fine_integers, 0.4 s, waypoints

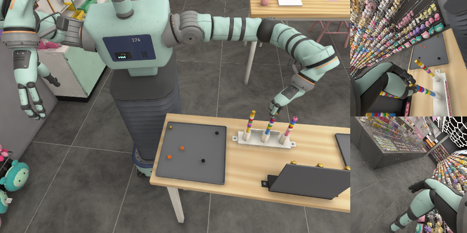R 529 -84 1249, 0 0 -100, 100 0 0, 81, tips 13 -10 103, 18 89 104, 3 90 105. L 388 524 988, 0 0 -100, -56 83 0, 6, tips 14 -29 104, 21 -47 106, 4 -48 105. Base. Camera 866 248 1592, -62 -9 -78, -3 100 -9
52937,-8380,124948,-22186,-22199,-4,8060,1259,-1033,10330,1784,8897,10428,338,8962,10529,38768,52359,98837,9231,-29986,-12,588,1385,-2934,10442,2062,-4736,10614,444,-4829,10522,0,0,0

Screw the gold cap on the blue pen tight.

52625,-8383,125091,-22193,-22207,-23,8060,1258,-1031,10331,1785,8896,10429,337,8960,10529,38330,52230,98925,20563,-23704,-92,1195,1358,-2582,10456,2043,-5171,10615,445,-5186,10554,4,6,-4
